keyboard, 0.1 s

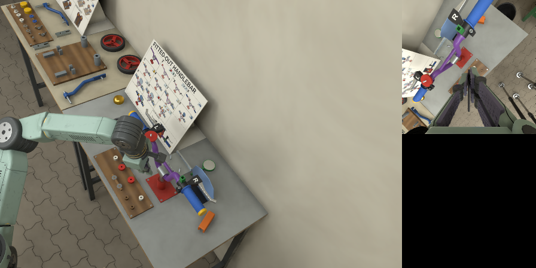R -42 969 612, 18 96 19, -25 24 -94, 4. Base. Camera 1263, 11 78 62, 99 -14 0

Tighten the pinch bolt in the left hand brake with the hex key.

> x4 B 4 1 0.0
